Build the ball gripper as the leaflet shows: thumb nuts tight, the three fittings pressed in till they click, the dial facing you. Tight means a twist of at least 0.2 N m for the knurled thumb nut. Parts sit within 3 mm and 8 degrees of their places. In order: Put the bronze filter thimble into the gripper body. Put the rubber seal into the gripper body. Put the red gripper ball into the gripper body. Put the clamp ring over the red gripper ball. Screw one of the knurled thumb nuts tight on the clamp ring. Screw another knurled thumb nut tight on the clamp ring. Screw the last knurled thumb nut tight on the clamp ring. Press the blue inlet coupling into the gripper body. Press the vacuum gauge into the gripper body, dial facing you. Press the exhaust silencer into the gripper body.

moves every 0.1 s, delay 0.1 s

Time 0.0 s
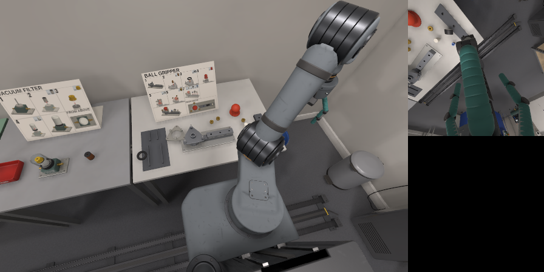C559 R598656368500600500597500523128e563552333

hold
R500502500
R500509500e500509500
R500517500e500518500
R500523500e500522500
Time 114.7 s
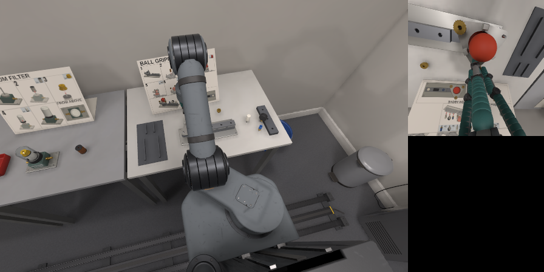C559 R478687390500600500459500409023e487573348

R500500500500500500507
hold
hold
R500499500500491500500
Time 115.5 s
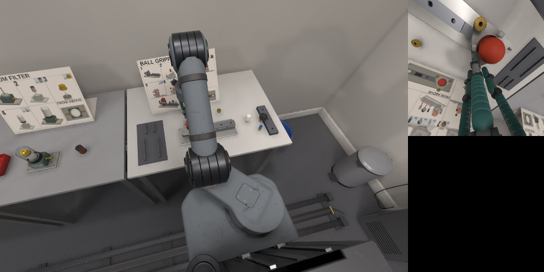C559 R478685390500600500520500402030e488571349

R500497502500445500500
R500500502500444500500
R500501501500445500500
R500500500500445500500
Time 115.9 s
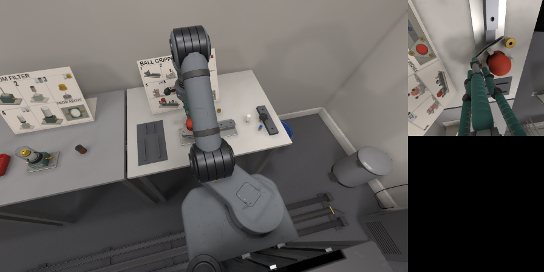C559 R478684391500600500586500449030e489569350

R499499500500445500500
R500500500500445500500
R500500500500445500500
R500500500499444500500
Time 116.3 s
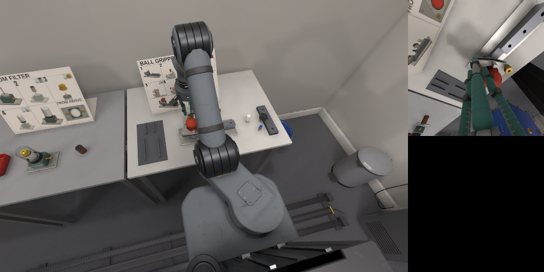C559 R478684391500600500592500540030e491568352

R500500500500445499500
R500500500500445500500
R500500500500445500500
R501500500500445500500
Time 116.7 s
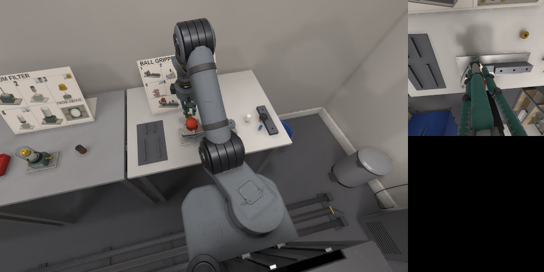C559 R478684391500600501531499595030e492567353

R500500500499445500500
R500500500499445500500e501501501
R500500499500445500500
R500501498500444500500
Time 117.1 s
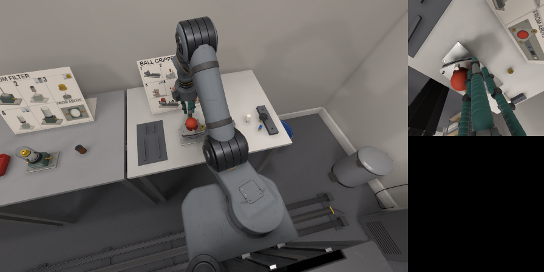C559 R478684391500600500460500591030e493567354

R501504498500444499500
R501507498500445500500
R500507499500445500500
R500505499500451500500
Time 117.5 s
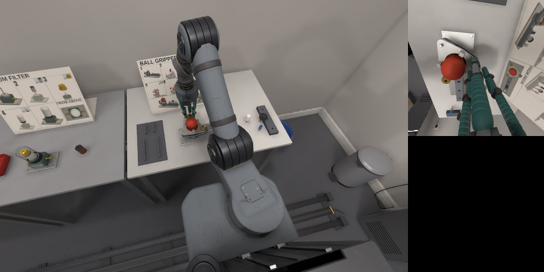C559 R479686390500600500405500531030e494568355

R500503500500466500500
R500501500500482500484
hold
hold
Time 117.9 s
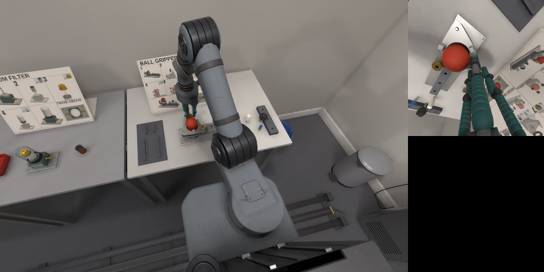C559 R479687390500600500400500497025e495568356

R500500500500500500500
hold
hold
R500500500500509500500
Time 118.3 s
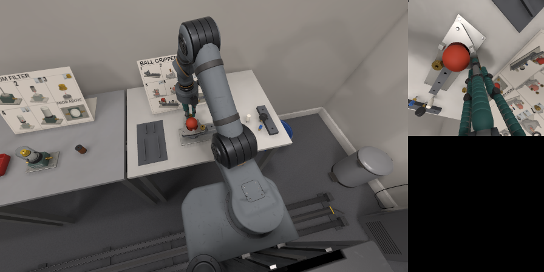C559 R479687390500600500400500497023e495568356

R500500500500531501500
R500500501500549501500
R500500500500555500500
R500500500500556500500
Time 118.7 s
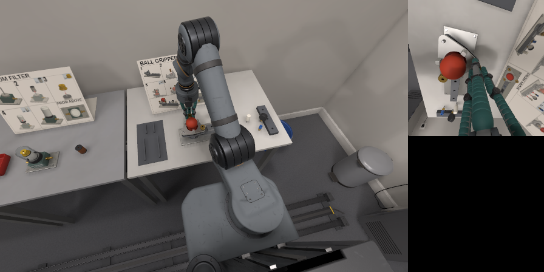C559 R479687390500600500417500556023e494568356

R500500500500556500500
R500500500500556500500
R500500500500556500500
R500500500500557500500
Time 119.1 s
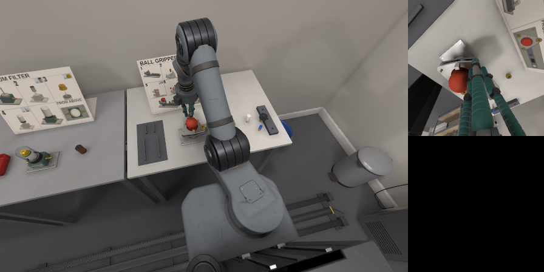C559 R479687390500600500488500599023e493569355

R500500500500556500500
R500500500500556501500
R500500500500556501500
R500500500500556500500
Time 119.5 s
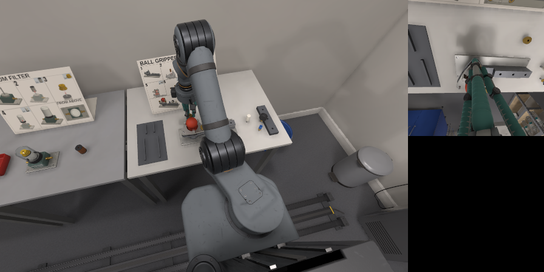C559 R479687390500600500567500574023e491569354

R500500500500556500500
R500500500500557500500e495503494
R500500500500556500500
R500500500500556500500
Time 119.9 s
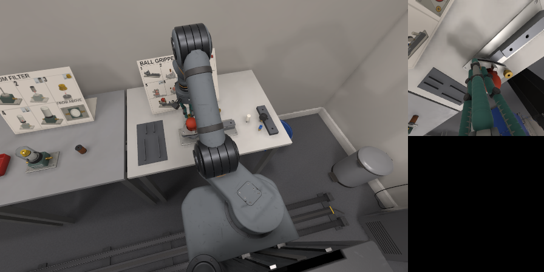C559 R479687390500600500599500488023e490570352

R500500500500556500500
R500500500501556500500
R500500500501556500500
R500500500500556500500
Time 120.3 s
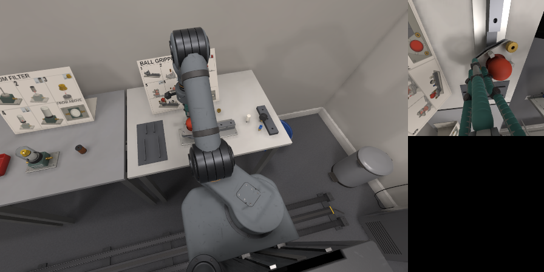C559 R479687390500600500564500423023e489572350

R500500500500556500500
R500500500500556500500
R500500500500557500500
R500500500501557500500
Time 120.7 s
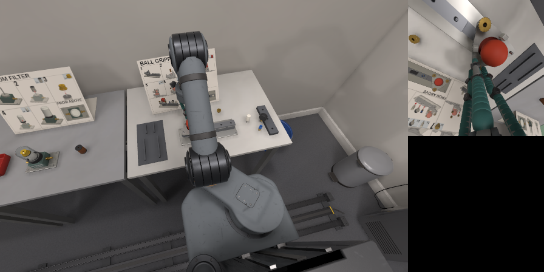C559 R478687390500600500476500403023e488573349

R500500500501558500500
R500500500500559500500
R500500500500559500500
R500500500500550501500
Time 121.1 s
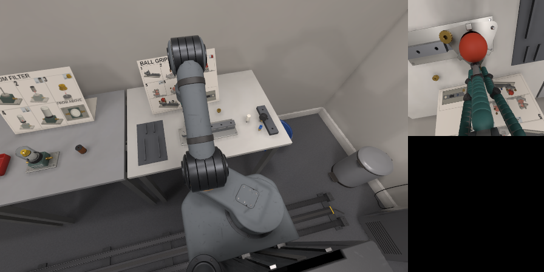C559 R478687390500600500416500446024e487575347

R500500500500527500500
hold
hold
R500500500500502500510
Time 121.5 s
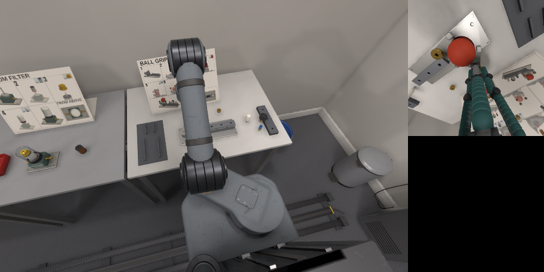C559 R478687390500600500406500466024e487575347

R500500500500501500506
hold
hold
R500499500
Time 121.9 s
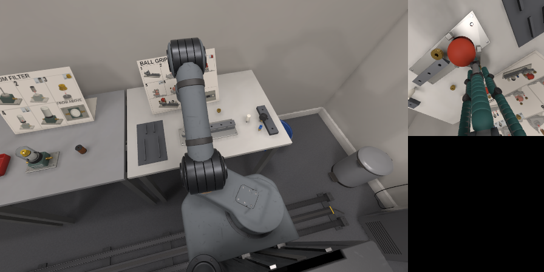C559 R478687390500600500406500467030e487575347

R500490500
R501477501500499500500
R505470503500491500500
R510470506500481500514
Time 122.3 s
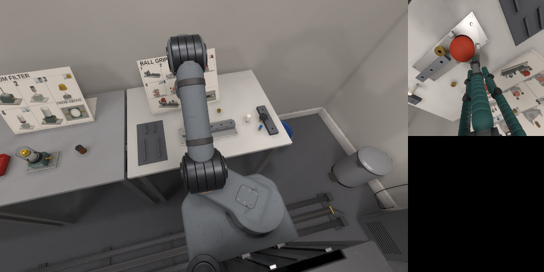C559 R479679391500600500408500462030e488570344

R515481510500471500500
R518493512499463500500
R520503513499460500500
R521508514500459500500
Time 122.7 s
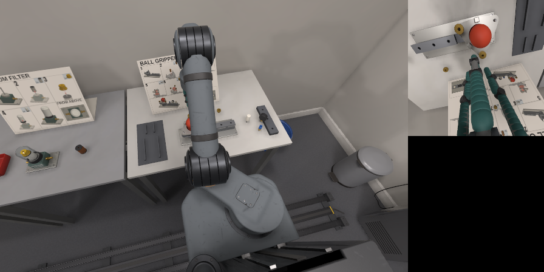C559 R487674395500600500439500421044e494568347

R520511513500459500500
R520513513500459500500
R520516513500459500500
R520517513501460500500
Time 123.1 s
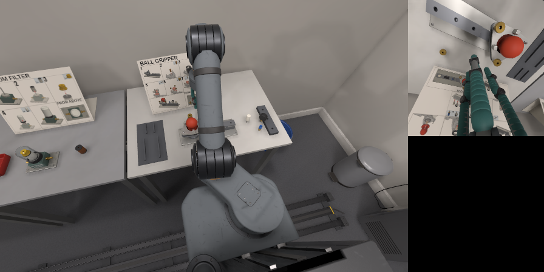C559 R496680401500600499497499400044e500571355

R520517513501460501500
R520517513500459500500
R520518513500459500500e514515515
R520518513500459500500e514515514
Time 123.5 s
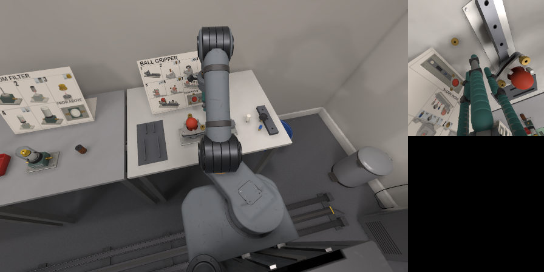C559 R504688407500600500555499417044e506577362

R520517513501460500500
R520518513501459500500
R520518513500459500500
R520518513500460500500
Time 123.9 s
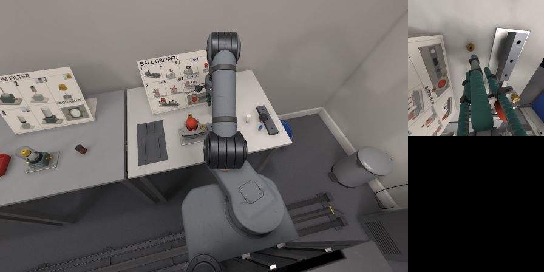C559 R513696413500600500594500465044e513584369

R518517511500465500500
R514515509500471501500
R508509505501482501500
R503503502501494500500
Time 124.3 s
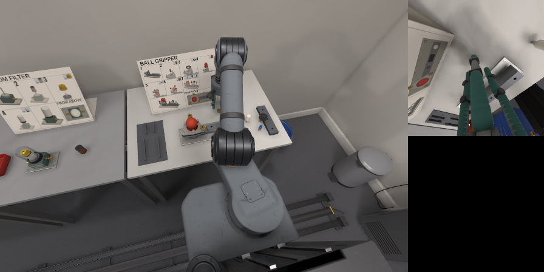C559 R519702416500600500600500508044e519589373

hold
hold
R500502501500493500500
R500505502500486500500
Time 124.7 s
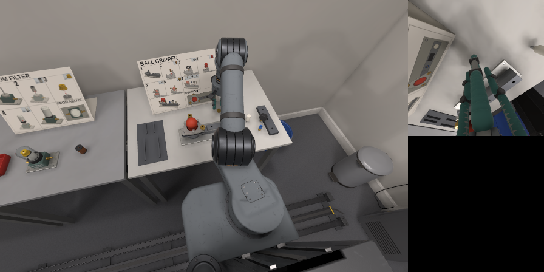C559 R519702417500600500599500512044e519590373

R500507502500484500500
R500509501500485500500
R500513501500490500500
R500514501500496500470
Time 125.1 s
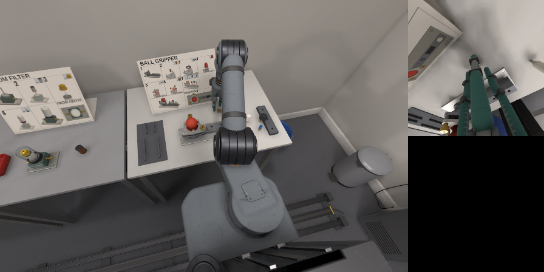C559 R519707417500600500595500532044e520593375

R500509500
R500503500
hold
hold
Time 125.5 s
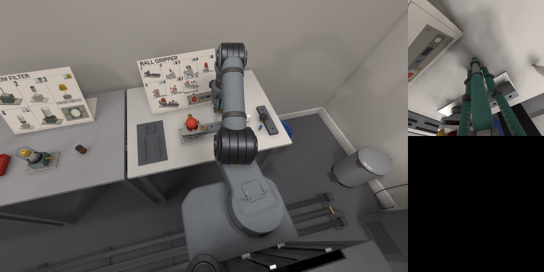C559 R519709418500600500595500533024e520595375

hold
hold
hold
R500498500500499500500
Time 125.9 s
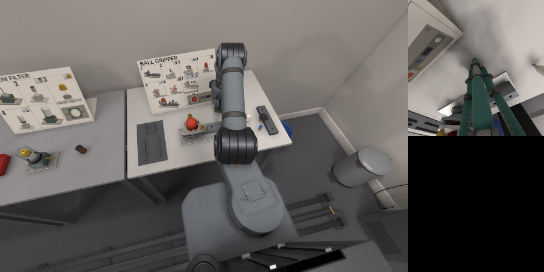C559 R519709417500600500595500532023e520595375

R499489498500497500500
R496478496500494500500
R490468490500485500500
R484463483500475500500
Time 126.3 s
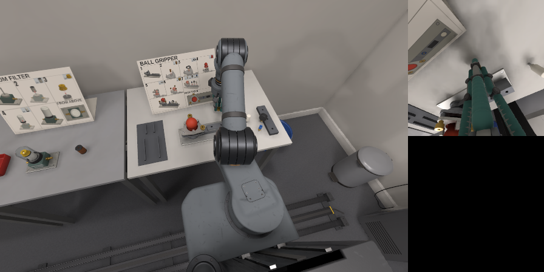C559 R517700415500600501590500544023e518586372

R479465478499467500500
R476470475499462499500
R474475474499461499500
R474477474498461500500
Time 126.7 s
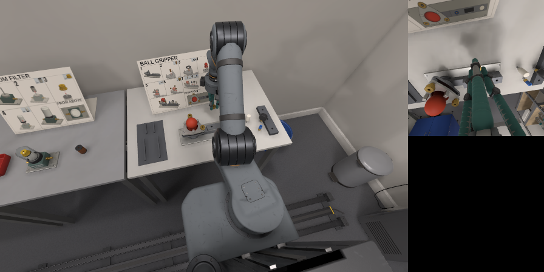C559 R506686403500600501548499588023e512571363

R475480474498461500500
R476482474499461500500
R475482474499460500500
R475481474499460500500
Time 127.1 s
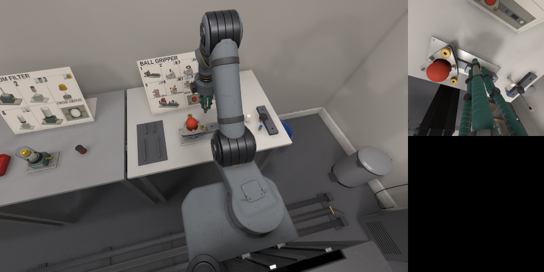C559 R497678393500600501497499600023e507562354

R475482474499461500500
R475483474499462500500
R475484474499462500500
R475485474499461500500
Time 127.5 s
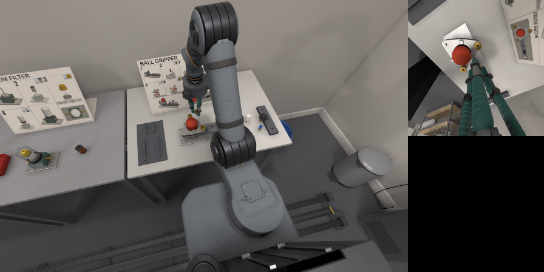C559 R486671382500600501442499581023e502555344

R476488474499461500500
R476493475500462500500e487493481
R477503476500464500500
R479513478500467500500
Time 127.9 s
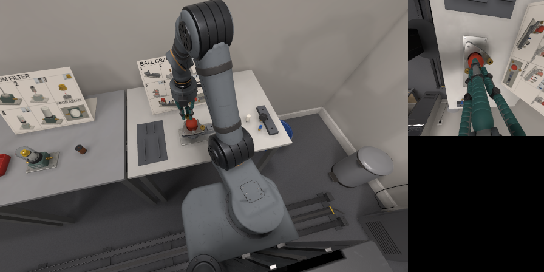C559 R475668371500600501407500536023e497552336

R486524485499477500500
R493530493499488500500
R497530498
R499524499
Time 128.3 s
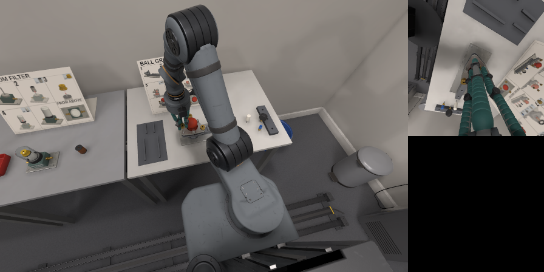C559 R471680366500600499401501514023e490557340

R501513499
R501503500
hold
hold
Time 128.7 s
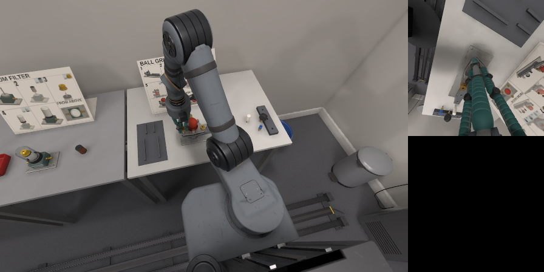C559 R471683366500600500401500514023e489559342

hold
R500502500
R500503500
R500504500
R500504500
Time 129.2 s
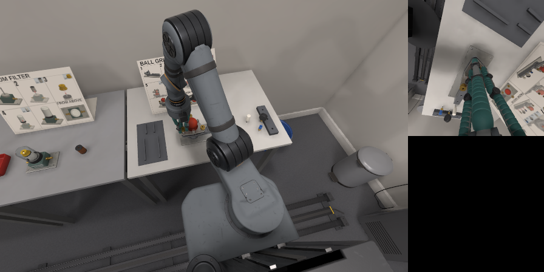C559 R471684366500600500401500514023e488560343

R500504500
R500504500
R500504500
R500504500
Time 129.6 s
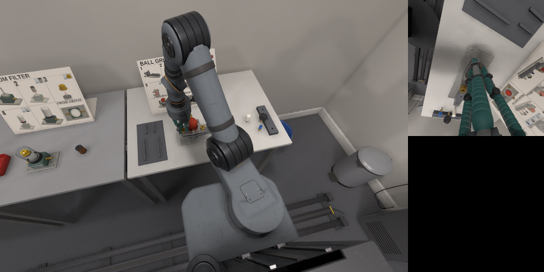C559 R471686366500600500401500514023e488561344

hold
hold
R499500500500523500500
R499501500500546500500
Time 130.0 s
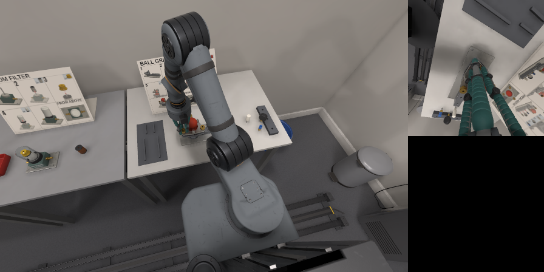C559 R471687366500600500407500537023e487561344

R499501500500554500500
R499501500500554500500
R499501500500554500500
R499501500500555500500
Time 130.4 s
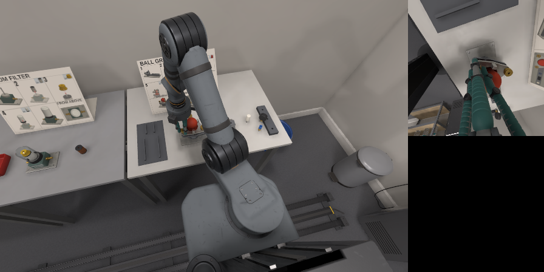C559 R471687366500600500455500589023e486561344

R500501500500555500500
R500501500500555500500
R500501500500555500500
R500501500500554501500
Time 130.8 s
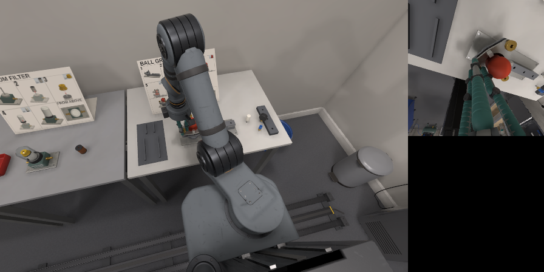C559 R471687366500600500536500593023e485561343

R500501500500554501500
R500501500500555500500
R500501500500555500500
R500501500500555500500
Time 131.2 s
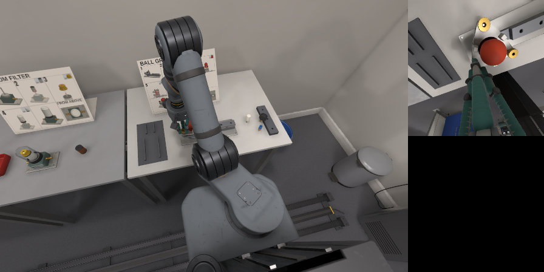C559 R471687367500600500593500536023e484562341

R500501500500554500500
R500501500500555500500
R500501500500555500500
R500501500501554500500e497502493
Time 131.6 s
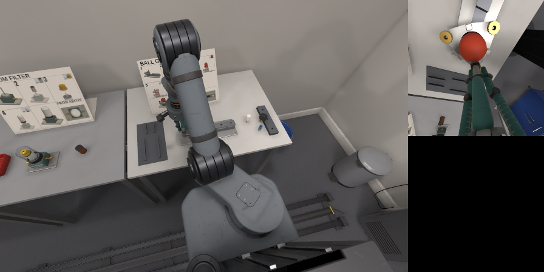C559 R471687366500600500585500447023e483562340

R500501500500555500500
R500501500500555500500
R500501500501555500500
R500501500500555500500
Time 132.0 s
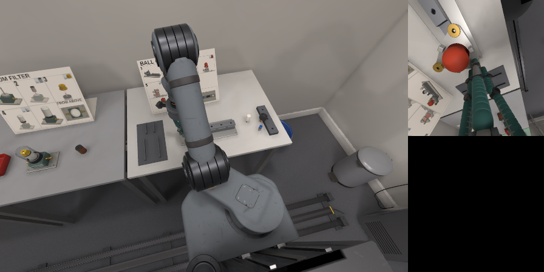C559 R471687366500600500527500404023e482563337

R500501500500555500500
R500501500501550500500
R500501500500531500500
R500501500500511500500
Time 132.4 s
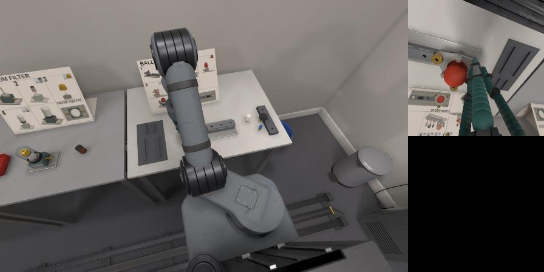C559 R471687367500600500459500409023e481564336

hold
hold
R500501500500500500510
R500501500500500500507
hold
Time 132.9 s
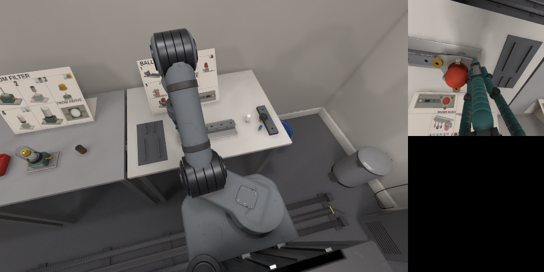C559 R471687366500600500458500409028e481564336

hold
R500499500500495500500
R500496500500475500500
R500493500500454500500
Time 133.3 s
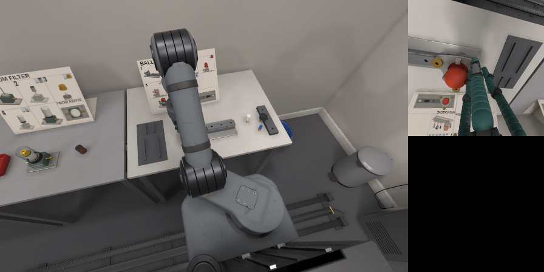C559 R471686366500600500474500404030e482564336

R499492500500444500500
R498493499500443500500
R498497499500443500500
R499499498500442500500
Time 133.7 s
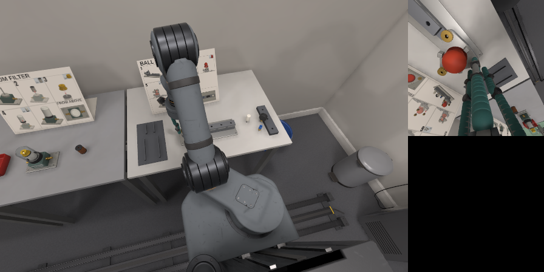C559 R471684366500600500556500417030e482561336

R500500499500442500500
R500500500499443500500
R500500500499443500500
R500500500500443500500
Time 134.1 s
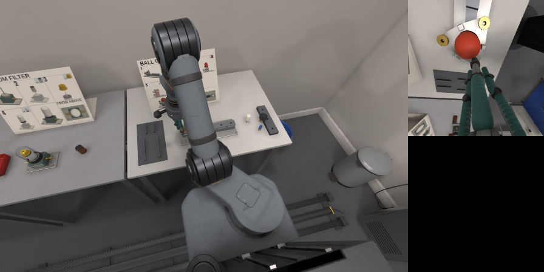C559 R471684366500600500598500479030e483560338

R500500500500443500500
R499500500500443500500
R500500500499443500500
R500500500499443500500
